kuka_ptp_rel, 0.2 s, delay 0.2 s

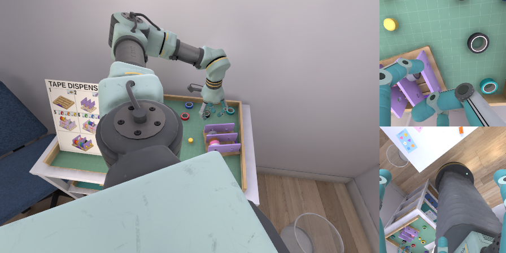R joints 160 56 -124 108 -98 134 3, 333 -332 543, 0 0 -100, -99 11 0, 142, tips 0 -82 147, 71 41 147, -71 41 147. L joints 83 88 -108 103 -118 78 78, 334 537 115, 0 -1 -100, 10 100 -1, 53, tips 0 -29 103, 32 -19 146, -33 -18 147. Torso joints 457. Base. Head 68 51. Camera 52 71 687, 23 58 -78, 93 -37 0

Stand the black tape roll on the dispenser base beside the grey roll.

L: PTP_REL {A1 -3.24, A2 -2.28, A3 -0.43, A4 -8.70, A5 5.45, A6 -4.91, A7 1.53}
L: GRIP(52.9)
